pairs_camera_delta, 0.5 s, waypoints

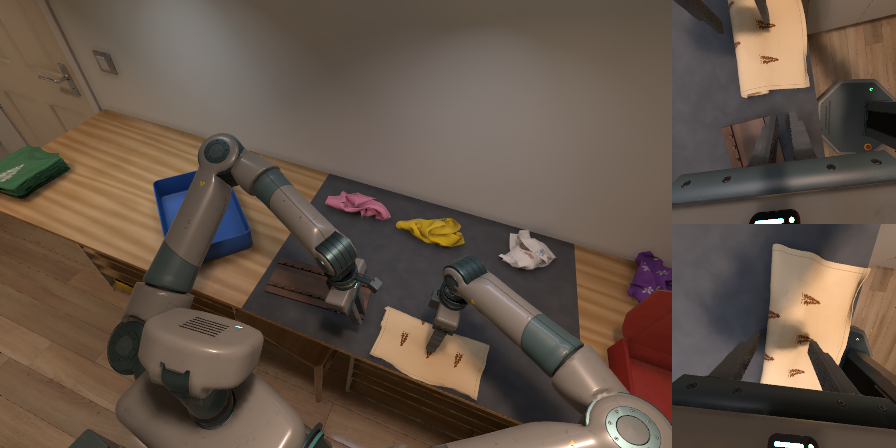R 260 281 939, -3 67 74, -39 67 -63, 83. L 58 234 922, 23 67 71, -40 73 -56, 19. Base. Camera 1820, 3 -67 -74

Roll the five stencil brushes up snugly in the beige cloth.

R: position x=-2 y=+19 z=+19 rotation rx=+0.0 ry=+0.0 rz=+0.0 grip=-3
